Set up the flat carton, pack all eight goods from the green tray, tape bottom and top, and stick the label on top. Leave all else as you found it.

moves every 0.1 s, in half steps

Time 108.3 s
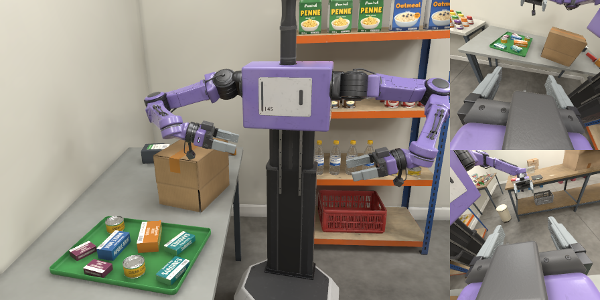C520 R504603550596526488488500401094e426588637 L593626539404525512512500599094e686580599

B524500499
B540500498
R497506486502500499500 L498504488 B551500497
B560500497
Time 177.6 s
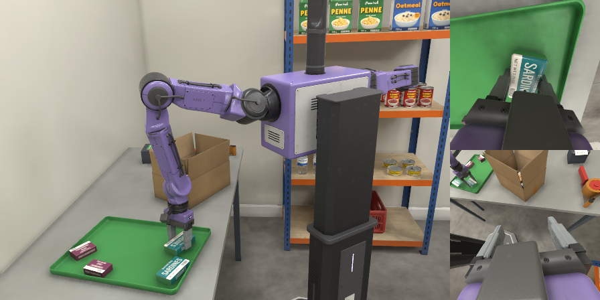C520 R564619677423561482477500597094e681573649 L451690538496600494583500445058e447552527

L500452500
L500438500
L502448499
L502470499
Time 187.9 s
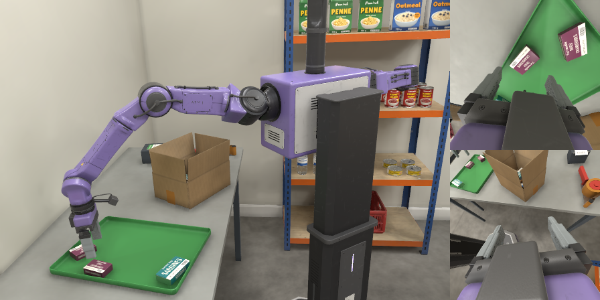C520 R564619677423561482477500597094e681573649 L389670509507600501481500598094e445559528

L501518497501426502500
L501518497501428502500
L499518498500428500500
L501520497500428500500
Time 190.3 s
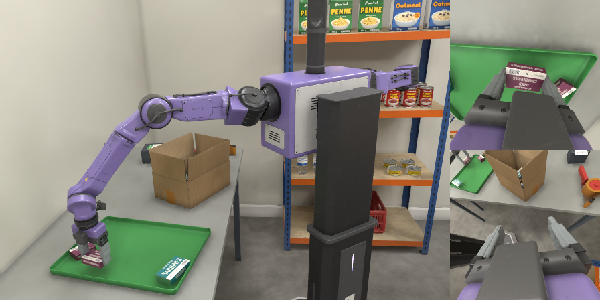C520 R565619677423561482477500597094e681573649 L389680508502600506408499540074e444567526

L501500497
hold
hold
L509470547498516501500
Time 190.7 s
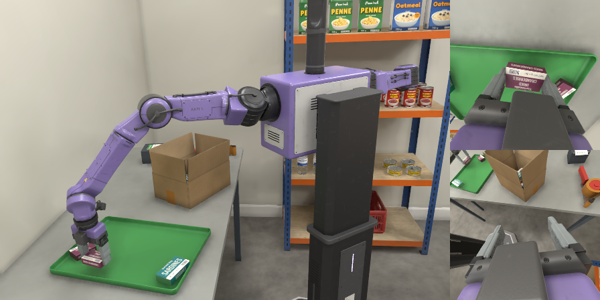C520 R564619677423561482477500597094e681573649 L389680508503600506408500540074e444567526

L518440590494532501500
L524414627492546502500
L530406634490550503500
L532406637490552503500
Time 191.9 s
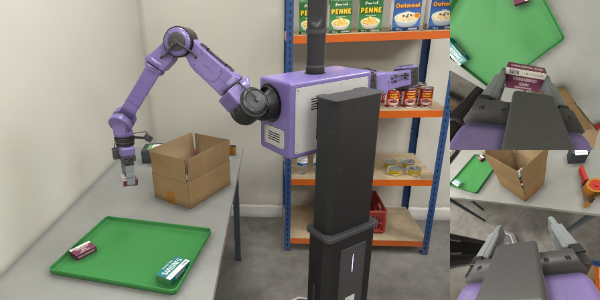C520 R564619677423561482477500597094e681573649 L408638570498600495463504593074e465521565

L578420626502542499500
L581430631504544498500
L583444635503548496500
L582462642502552495500
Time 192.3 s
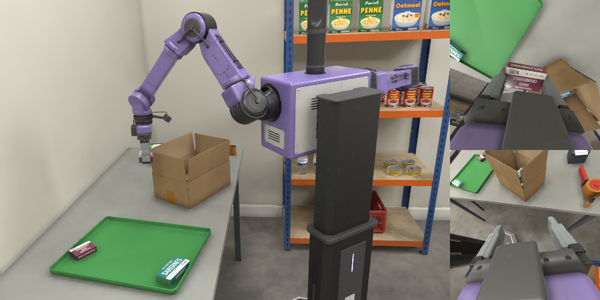C520 R565619677423561482477500597094e681573649 L421626591497600497487502599074e479512570

L579478646501556493500
L575494650500560491500
L574508653502562490500
L571518655502564490500
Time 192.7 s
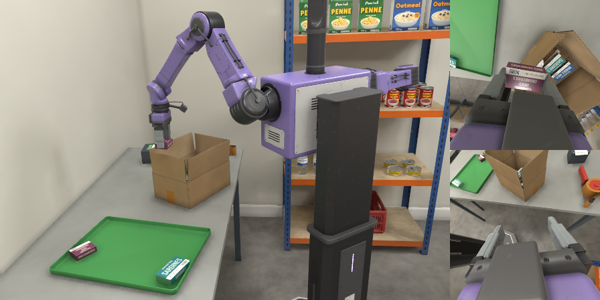C520 R564619677423561482477500597094e681573649 L434623616500600497521503598074e484513578

L569528651502564490500
L563550641500560491500
L556578622500552491500
L538614584499536494500
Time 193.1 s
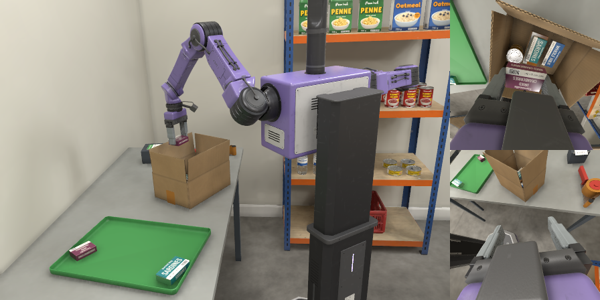C520 R565619677423561482477500597094e681573649 L445631640504600496553501585074e481522590

L520642546500520496500
L508660516502508499500
L502662504
L502636499
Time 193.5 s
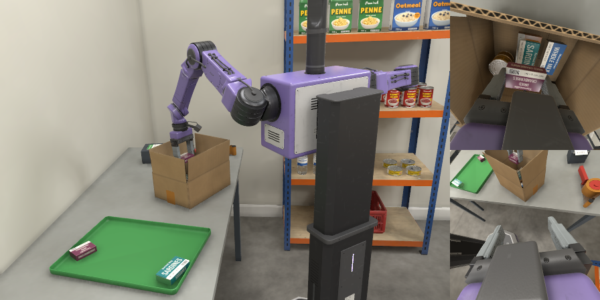C520 R564619677423561482477500597094e681573649 L448652646506600495561501579074e476539601

L502602499
L501564502
L500542500
L500524500
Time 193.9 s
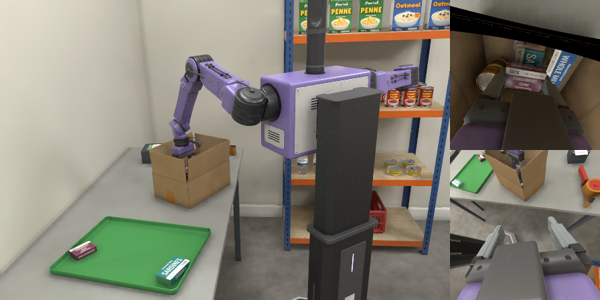C520 R564619677423561482477500597094e681573649 L448670646505600495561500579074e474550604

L502516499500500500509
L500508500
hold
hold
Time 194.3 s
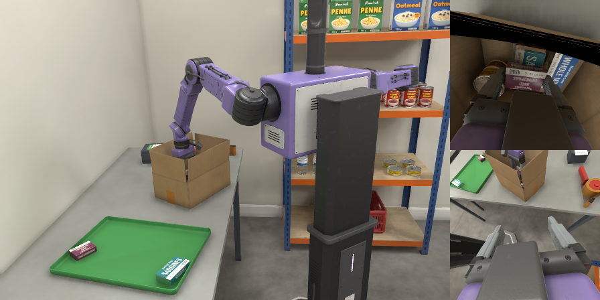C520 R564619677423561482477500597094e681573649 L448672646505600495561500579083e474551605

hold
hold
L500446500
L500394500
L501348502
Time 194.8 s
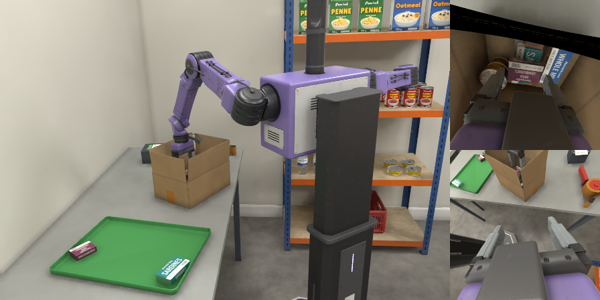C520 R564619677423561482477500597094e681573649 L448662646505600496561500579083e475546603

L503340496
L500338491500498500500
L493346479501496497500
L481372442503486496500
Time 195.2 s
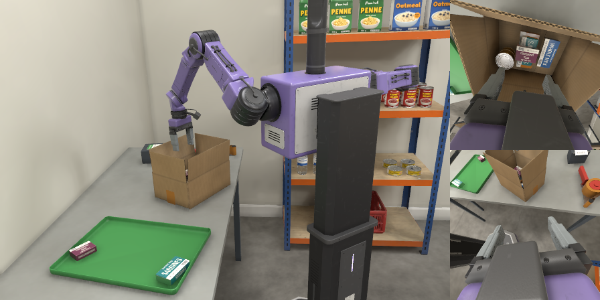C520 R565619677423561482477500597094e681573649 L447635644505600497560499580083e480528594

L467404404503476494500
L457436371503466494500
L454454357504464491490
L452464353504462491500
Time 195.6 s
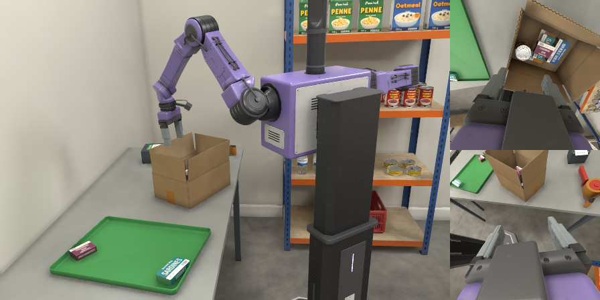C520 R564619676423561482477500597094e681573649 L440624623509600501544495590073e479516578

L452466353504462491500
L454470353503460494500
L459476350503460494500
L466488346503456494500e514478436
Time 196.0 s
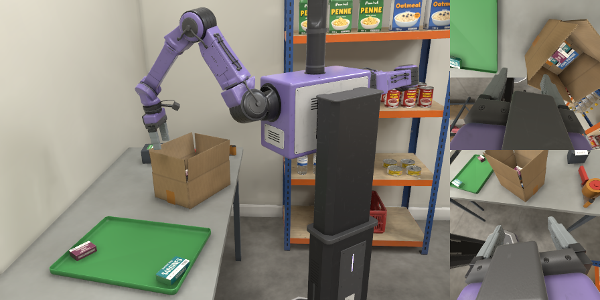C520 R564619677423561482477500597094e681573649 L432619599512599507522491597073e478510561

L474500344502454495500e523482472
L483514344500450496500e525488509
L493524345498448496500e517496532
L505540348496448497500e501508545
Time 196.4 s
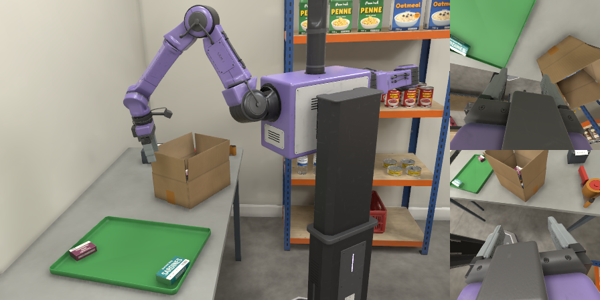C520 R564619677423561482477500597094e681573649 L429621572513599512492489599073e481508558

L514552350495446498500e481516537
L524566356493446499500e464522510
L531576362493446499500e452524478
L539584368493446499500e445528457
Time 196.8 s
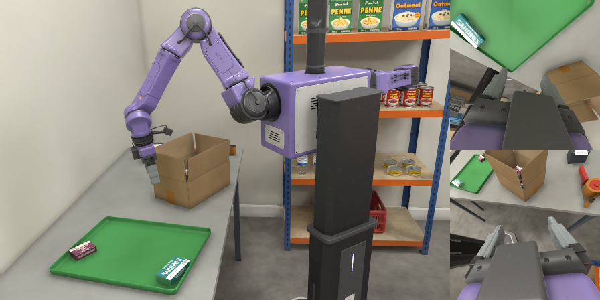C520 R564619677423561482477500597094e681573649 L433633548510599512462492592073e476511560

L544588370491446500500e439536453
L546588374491446500500e434544449
L546588374491446500500e433552438
L546590374491448500500e432562432
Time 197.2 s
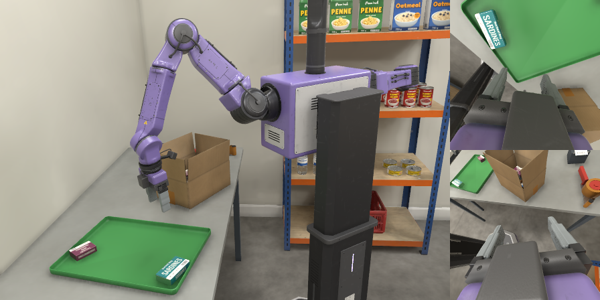C520 R565619677423561482477500597094e681573649 L440647527506599511435496576073e465517551

L545590372491448500500e435572433
L545588375490450498500e438580438
L541580385491452500500e448580439
L529556419493466499500e463560456
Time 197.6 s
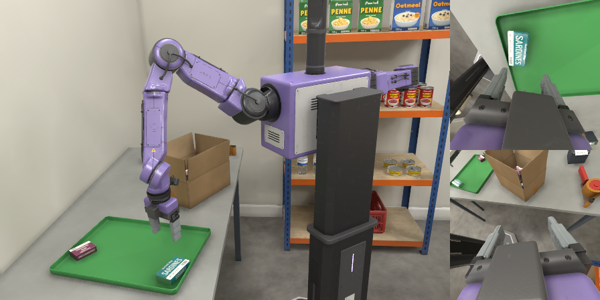C520 R564619676423561482477500597094e681573649 L447662506504600508416499554073e454530540

L518532452496480500500e479536477
Le491514496
L503504496
hold
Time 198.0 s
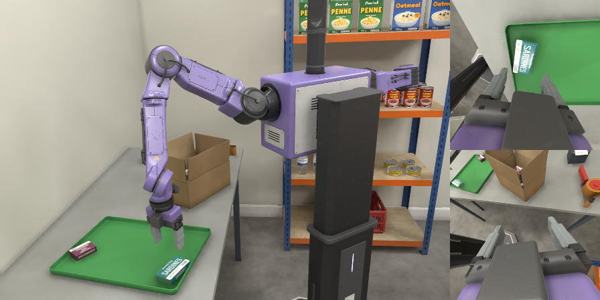C520 R564619677423561482477500597094e681573649 L449665502504600506413500549073e452535537

hold
hold
L502524499496500502460
L504550498493500504460e484534483
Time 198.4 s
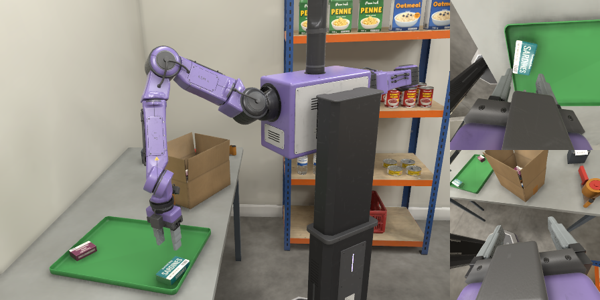C520 R564619677423561482477500597094e681573649 L449666502503600505413500549037e452535536

L505572497489498506461e481548469
L504574495489500506500e481554469
L504570498e484552470
L502560499496500502500e487550475
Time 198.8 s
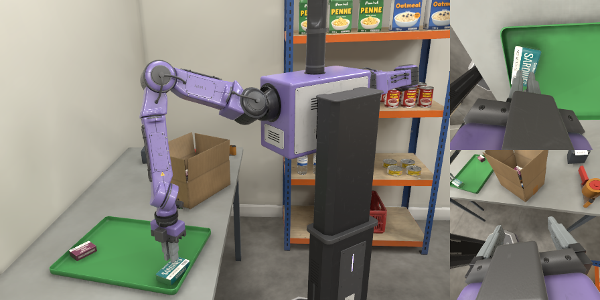C520 R564619677423561482477500597094e681573649 L450679501500600500413500549013e448544531

L502546499
L500532500
L500520500
L498512501
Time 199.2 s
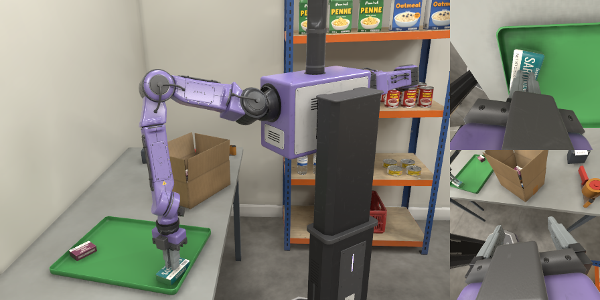C520 R564619677423561482477500597094e681573649 L450684501500600500413500548013e447550528

L496504502
L491504505
L486504507
L481504510
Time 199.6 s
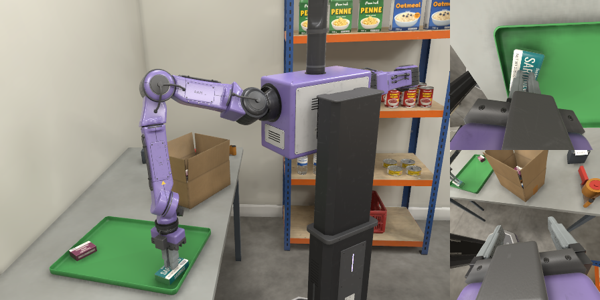C520 R565619677423561482477500597094e681573649 L448684502500600500413500549013e447550528

L482504509
L486502507
L491490505
L494474501
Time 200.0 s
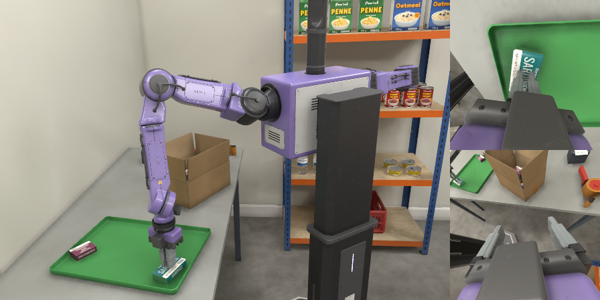C520 R564619677423561482477500597094e681573649 L446684503500600500413500549013e447550529

L498448501
L500430500500500500540
L503428501500500500540
L502442499500500500540
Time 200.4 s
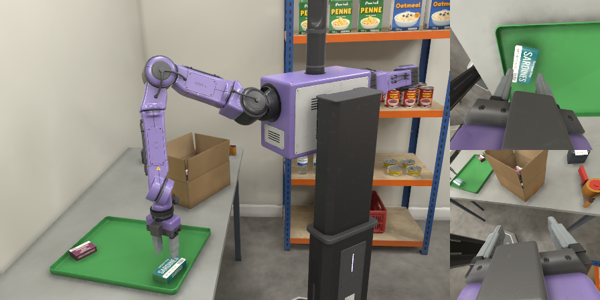C520 R565619677423561482477500597094e681573649 L446673503500600500413500549058e449542536

L500466500500500500524
hold
L500498500
hold
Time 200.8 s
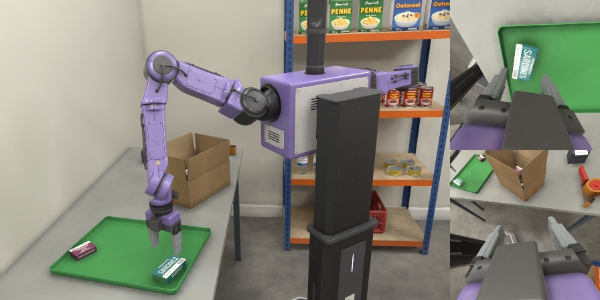C520 R564619677423561482477500597094e681573649 L446670503500600500413500548073e450539539

hold
hold
hold
hold
L494530489507502496504
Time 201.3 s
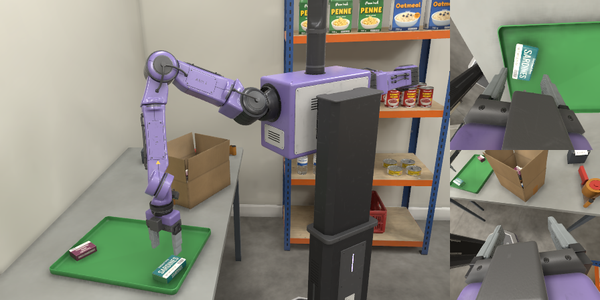C520 R564619677423561482477500597094e681573649 L446670503500600500413500548074e450539538

L491556482512502493500
L492580481512502493500
L493580488
L498570496
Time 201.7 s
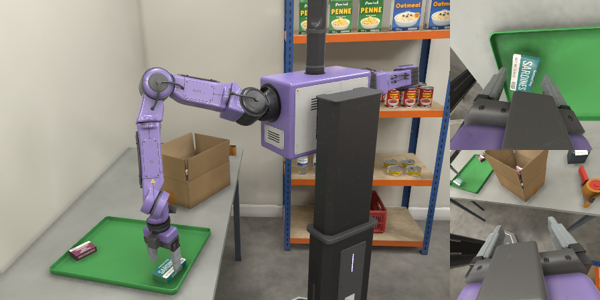C520 R564619676423561482477500597094e681573649 L445683501503600506413500549077e446549531

L500556500
L501538502
L501526502500500500500
L500514500
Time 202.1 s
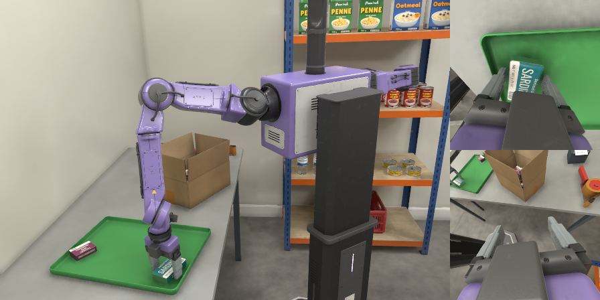C520 R565619677423561482477500597094e681573649 L445689501503600506413500549077e446556527

hold
hold
L500498500500500500478
hold
